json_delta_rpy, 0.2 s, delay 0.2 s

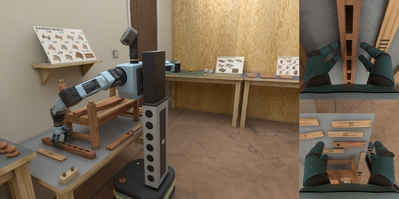R 218 -469 292, 0 0 -100, -100 0 0, 112, tips 19 -66 131, 19 66 131, -19 66 131, -19 -66 131. L 387 412 37, 0 0 -100, 1 100 0, 50, tips 18 33 130, 19 -33 131, -19 -33 131, -19 33 131. Base. Camera -665 1145 648, 45 -85 -27, -89 -46 -3

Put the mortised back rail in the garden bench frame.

{"left": {"grip": 0.33, "thumb": {"thumb_x": 0.0, "thumb_y": -8.2, "thumb_z": 0.0}, "index": {"index_x": 0.0, "index_y": 9.3, "index_z": 0.0}, "middle": {"middle_x": 0.0, "middle_y": 9.5, "middle_z": -0.1}, "ring": {"ring_x": 0.0, "ring_y": -8.6, "ring_z": 0.0}}}
